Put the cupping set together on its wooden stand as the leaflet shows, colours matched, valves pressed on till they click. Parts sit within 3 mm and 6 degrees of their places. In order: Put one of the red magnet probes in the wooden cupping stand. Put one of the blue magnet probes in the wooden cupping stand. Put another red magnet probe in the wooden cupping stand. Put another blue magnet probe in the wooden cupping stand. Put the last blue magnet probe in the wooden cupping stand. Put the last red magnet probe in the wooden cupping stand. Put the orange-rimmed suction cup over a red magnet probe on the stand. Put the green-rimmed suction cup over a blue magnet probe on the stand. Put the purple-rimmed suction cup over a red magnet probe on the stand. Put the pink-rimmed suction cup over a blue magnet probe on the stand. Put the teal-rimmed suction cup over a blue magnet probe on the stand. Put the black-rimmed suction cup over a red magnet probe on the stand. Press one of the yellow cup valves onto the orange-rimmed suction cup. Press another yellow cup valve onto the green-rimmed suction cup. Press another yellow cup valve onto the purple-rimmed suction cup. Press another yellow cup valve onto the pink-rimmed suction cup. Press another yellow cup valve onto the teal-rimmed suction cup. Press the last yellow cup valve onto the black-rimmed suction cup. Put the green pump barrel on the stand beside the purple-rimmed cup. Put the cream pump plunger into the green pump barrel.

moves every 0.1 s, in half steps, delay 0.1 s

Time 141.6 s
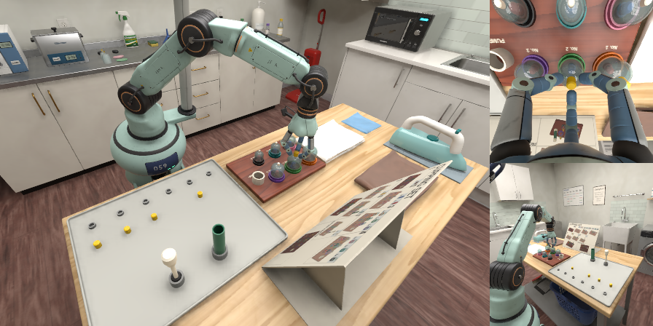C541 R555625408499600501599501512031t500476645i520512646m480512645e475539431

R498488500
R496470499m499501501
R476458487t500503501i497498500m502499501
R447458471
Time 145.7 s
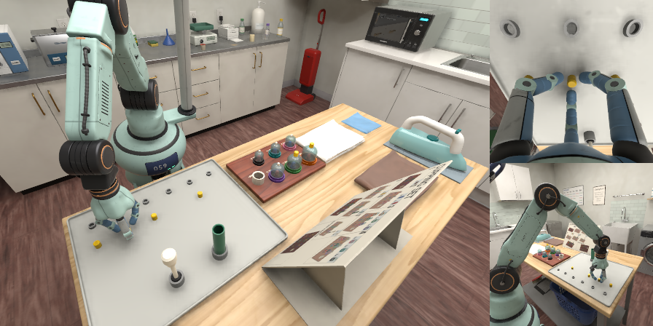C541 R427643341499600500599501512029t500478647i520511647m481511647e423523406

hold
Rt500511500i490494500m510494500
Rt500506498i493496497m507496497
Rt500504500i497498500m503498500
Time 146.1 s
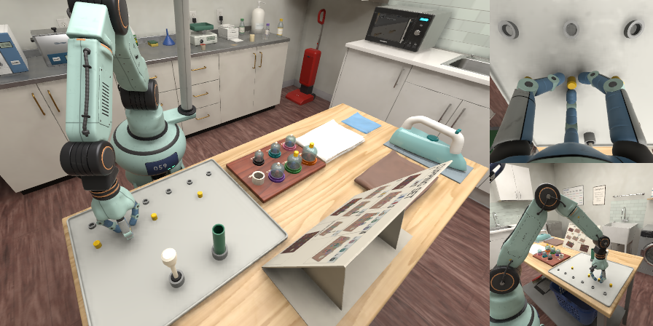C541 R427643341499600500599501512020t500483647i516509647m484509647e423523406

Rt500504500i496498500m504498500
Rt500507498i492496497m507496497
Rt500515492i481490488m519489488
Rt500521486i473485479m527484479
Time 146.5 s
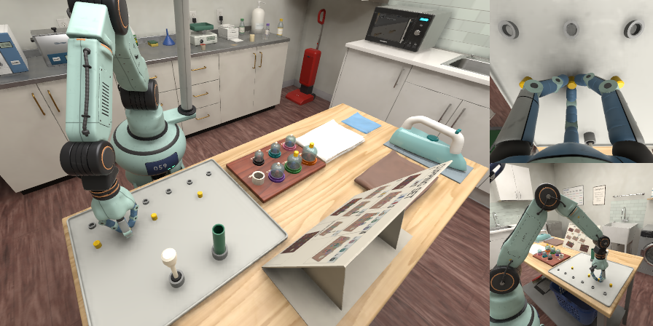C541 R427643341499600500599501512011t500487646i512507646m488507646e423523406

Rm526485480
R500490500i475486482
R502470500t500519489
R509442505i475486481
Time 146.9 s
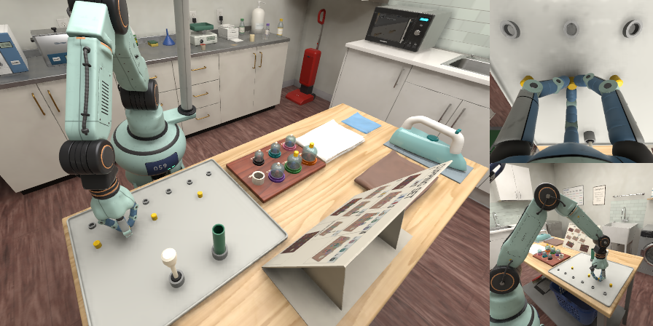C541 R427641341499600500599501512009t500488645i511506645m489507645e423523407

R520418511
R537408519
R557418528
R574434538
